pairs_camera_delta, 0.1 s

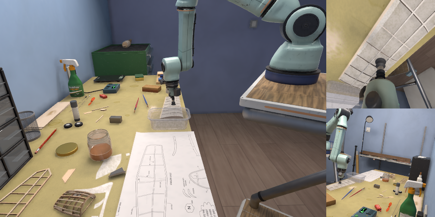R 54 -20 1023, 9 92 38, 69 -33 65, 0. Camera 398, -3 -92 -39

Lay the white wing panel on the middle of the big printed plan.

position x=+0 y=+1 z=+0 rotation rx=+0.0 ry=+0.0 rz=+0.1
